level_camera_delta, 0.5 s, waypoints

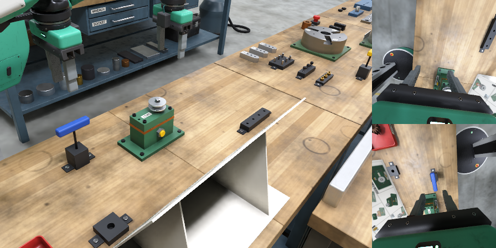R -232 343 610, 2 100 2, -75 0 66, 45. L -17 380 902, 0 100 0, 75 -1 -66, 70. Camera 580, 4 58 81, 100 -7 0

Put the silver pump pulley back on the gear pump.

done
